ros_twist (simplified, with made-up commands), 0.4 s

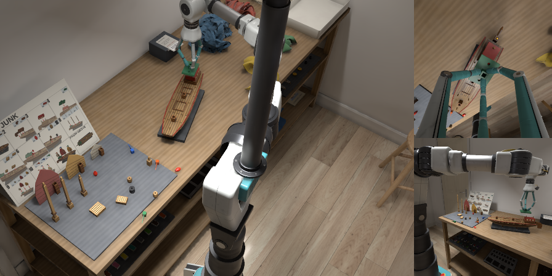R 498 -640 193, 0 1 -100, -98 -20 0, 16, tips 0 -12 199, 14 8 199, -13 8 199. Base. Camera -233 734 1524, 27 -59 -76, -89 -46 5

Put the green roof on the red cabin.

twist: {linear: {x: 0.006, y: -0.050, z: -0.048}, angular: {x: -0.01, y: 0.01, z: 0.01}}
gripper: {position: 0.001}
thumb: {thumb_x: 0.000, thumb_y: 0.000, thumb_z: 0.000}
index: {index_x: 0.000, index_y: 0.000, index_z: 0.000}
middle: {middle_x: 0.000, middle_y: 0.000, middle_z: 0.000}
cmd_vel: {linear: {x: 0.000, y: 0.000}, angular: {z: 0.000}}
